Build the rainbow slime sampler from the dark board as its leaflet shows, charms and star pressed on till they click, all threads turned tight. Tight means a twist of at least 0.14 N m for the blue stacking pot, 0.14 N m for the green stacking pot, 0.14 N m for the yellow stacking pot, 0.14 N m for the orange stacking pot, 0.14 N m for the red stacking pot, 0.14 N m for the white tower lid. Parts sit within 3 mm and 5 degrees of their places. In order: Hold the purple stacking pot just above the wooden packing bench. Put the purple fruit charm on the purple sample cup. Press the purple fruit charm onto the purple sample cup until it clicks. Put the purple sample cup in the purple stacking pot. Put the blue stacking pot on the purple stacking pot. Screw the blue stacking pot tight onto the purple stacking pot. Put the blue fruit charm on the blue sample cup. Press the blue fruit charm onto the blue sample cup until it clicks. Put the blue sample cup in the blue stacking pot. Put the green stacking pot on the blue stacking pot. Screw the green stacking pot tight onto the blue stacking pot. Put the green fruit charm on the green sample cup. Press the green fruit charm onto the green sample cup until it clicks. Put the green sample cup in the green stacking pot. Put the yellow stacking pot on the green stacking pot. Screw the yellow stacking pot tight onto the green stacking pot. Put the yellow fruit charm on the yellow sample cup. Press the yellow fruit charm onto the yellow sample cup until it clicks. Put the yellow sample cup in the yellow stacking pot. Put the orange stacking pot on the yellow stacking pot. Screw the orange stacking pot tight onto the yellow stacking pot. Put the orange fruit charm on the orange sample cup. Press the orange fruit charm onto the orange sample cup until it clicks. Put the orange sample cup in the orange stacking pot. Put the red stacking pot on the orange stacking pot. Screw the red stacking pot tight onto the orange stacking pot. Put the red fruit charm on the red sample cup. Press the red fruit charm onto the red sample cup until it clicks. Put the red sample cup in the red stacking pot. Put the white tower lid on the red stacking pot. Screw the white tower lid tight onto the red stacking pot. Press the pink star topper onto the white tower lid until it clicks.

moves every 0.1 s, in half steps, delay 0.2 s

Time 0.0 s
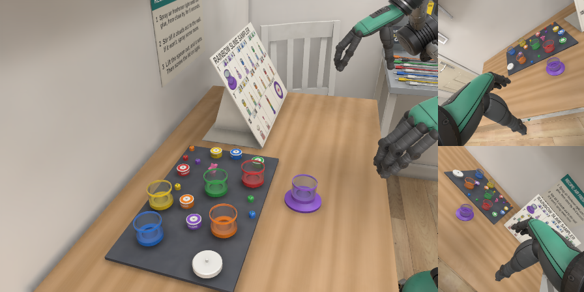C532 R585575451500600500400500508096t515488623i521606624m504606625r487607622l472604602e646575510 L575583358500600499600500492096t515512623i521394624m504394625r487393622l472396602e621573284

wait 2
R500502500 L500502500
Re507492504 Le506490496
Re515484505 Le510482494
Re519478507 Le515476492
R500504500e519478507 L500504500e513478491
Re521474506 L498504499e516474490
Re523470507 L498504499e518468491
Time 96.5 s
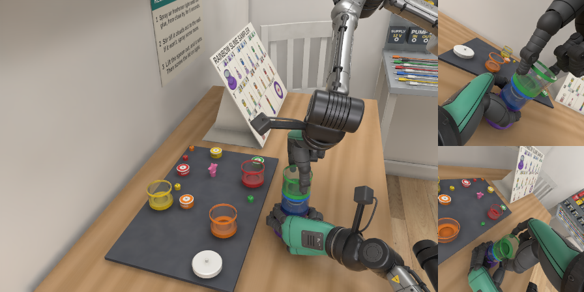C532 R535607385500600500498500600035t510512624i517580625m506545562r490543556l478542551e568527429 L534632387498538593600500502039t514484624i524432625m507427625r490456555l478458551e588615265

Rt502493500i500508500m500499504r500499502l500499501
R500498500t503494500i499507500m500498507r500498506l501498505
Rt504496500m500498507r500499504l500498504
Ri499501500m500500506r501497504l501498505
Rm500501505r501498504l501499504
Rt501500500l501500504
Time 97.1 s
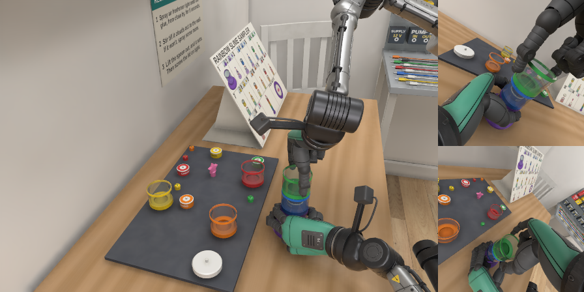C532 R535607385500600501499499600045t512506624i516588625m506543568r490541560l478540554e568527429 L534632387498538593600500502039t515484624i524432625m507427625r490456555l478458551e588615265

Rr500500502l500500502
Rm500500501r499500502l500500501
R500490500
R500474500r500501501e511478496
R502462501r500501501e518464491 Lt503465490m499515495
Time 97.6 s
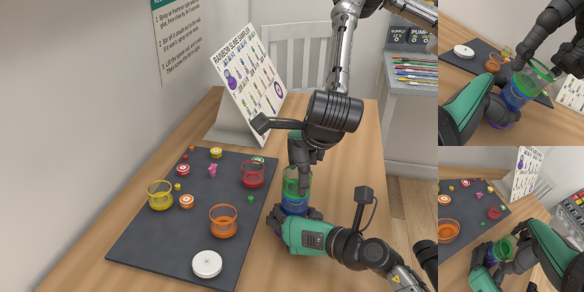C532 R534607385500600501499499600046t515505624i515588625m506544574r490539565l479539559e568527429 L534632387498538593600500502039t515484624i524432625m507427625r490456555l478458551e588615265

R503460499e520462492
R501468498e513476495
hold
R500496500
hold
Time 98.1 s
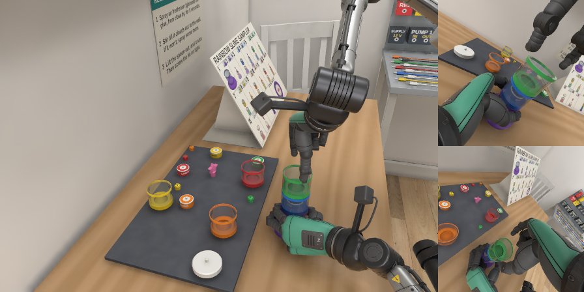C532 R535599385500600501498499600046t515505624i515588625m506544574r490540566l479539559e572520428 L534632387498538593600500502039t515484624i524432625m506427625r490456555l478458551e588615265

hold
R496496504500488500500t500506500i499495500
R490492511500472500500t500511500i499490500
R483492521498450499500t500512500i500488500
R475496528498430499500t500511500i500488500
R471500532499418502500t500509500i500488500e540498569
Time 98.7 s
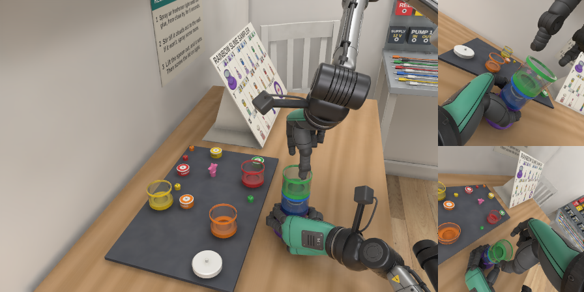C532 R534598385500600501493499600041t515508624i515585626m506544574r490540566l479539559e573520430 L534632387498538593600500502039t515484624i524432625m506427625r490456555l478458551e588615265

R471500532499416502500t500508500i500492500e546502574
R472500533500414500500t500508500i500494500e551512581
R471500532500414500500t501501500i501495499e556522586
R473502531499418502500t501506498i502488497m500500498r500500498l500500498e553546587
R474502530499426502500t500502500i500499500m499500500r501500500l501500500e549562582
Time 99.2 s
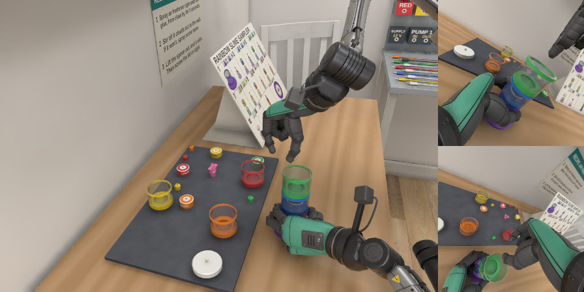C532 R527598393501600500433501574017t515524624i515568626m506543574r490540566l479539559e583520448 L534632387498538593600500502039t515484624i524432625m506427625r490456555l478458551e588615265

R479508523499442502500t500504500i500498500m499500500r500500499
R485522517499456502500t500498501i499505501m500500501r500500501l500500501
R485552517500454500500t500501500i500499500e517560538
R480580522500446500500t500499501i499503501
R478602527500438500500e514576534
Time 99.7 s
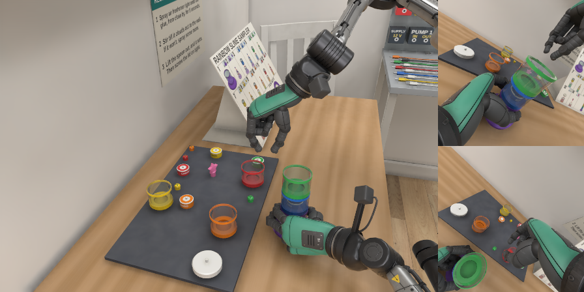C532 R520600400500600500401500515008t515529624i516562625m506543574r490540565l479539559e594532465 L534632387498538593600500502039t515484624i524432625m506427625r490456555l478458551e588616265

R476604526499436502500e511566523
R480586522497448501500e506550514
R486560515497464501500e501538507
R494530508499482502500
hold
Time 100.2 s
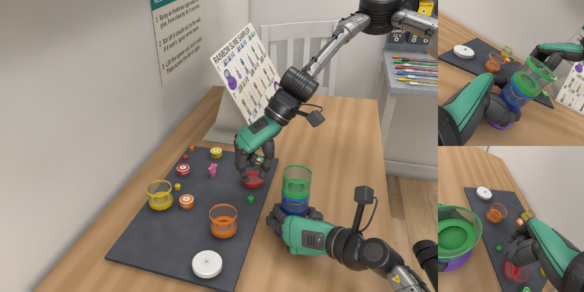C532 R515623406501600500406501465011t515528625i515565626m506544574r490540566l478539559e596549471 L534632387498538593600500502039t515484624i524432625m506427625r490456555l478458551e588615265

hold
hold
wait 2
R501502498
hold
hold
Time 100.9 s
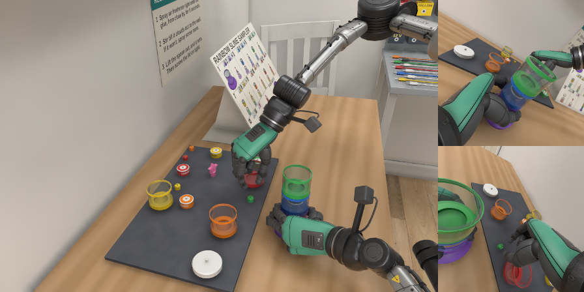C532 R514627407500600500410500457011t515528625i515565626m506544574r490540566l478539559e596551472 L534632387498538593600500502039t515484624i524432625m506427625r490456555l478458551e588616265

R500498500500498500500
hold
R497510496
R496528491
R494540490
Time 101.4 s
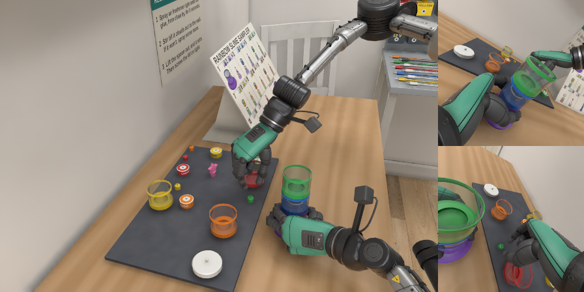C532 R514627407500600500410500457011t515528625i515565626m506544574r490540566l478539559e596551472 L534632387498538593600500502039t515484624i524432625m506427625r490456555l478458551e588616265

R496540496
R498530499
hold
hold
R502502501t500501499
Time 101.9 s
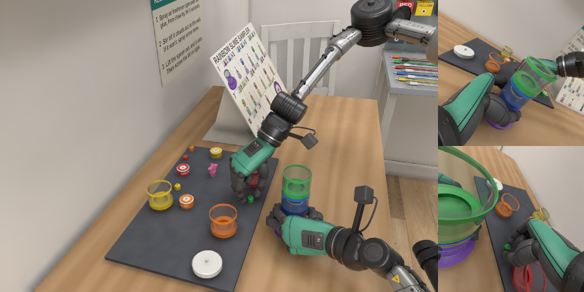C532 R513635405500600500410500457011t515528625i515565626m506544574r490540566l478539559e592554470 L534632387498538593600500502039t515484624i524432625m506427625r490456555l478458551e588616265

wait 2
R500500500t500505500i501494500
R500498500t500504501
Rt500504500i501492499
Rt500505500i501492499
Rt500504499i500496499
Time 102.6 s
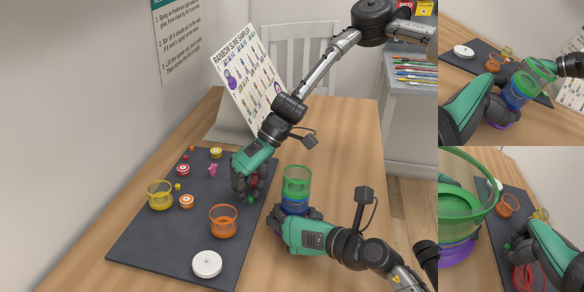C532 R513636405500600500410500457005t515532624i516562626m506544574r490540566l478539559e592554470 L534632387498538593600500502039t515484624i524432625m506427625r490456555l478458551e588616265

Rt501507498i501494498m500500497r500500498l500500498
Rr500500497l501500497 Lt501465490i498517494
Rt500508498i501492498m500500497r500500497
Rm500500497r500500497l501501497
hold
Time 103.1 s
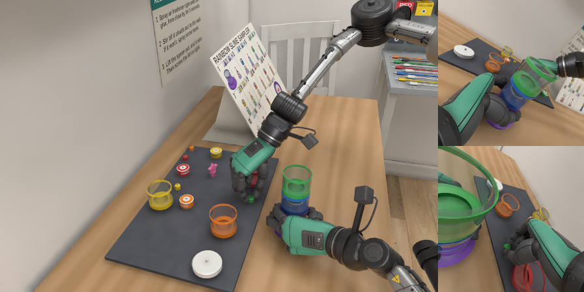C532 R513635405500600500410500457003t515533625i516559626m506544571r490540564l479539557e592554470 L534632387498538593600500502039t515484624i524432625m506427625r490456555l478458551e588616265

Rm500500497r500501497
Rt501508498m500500497l500501498
R500496500
R501478503
R504454506
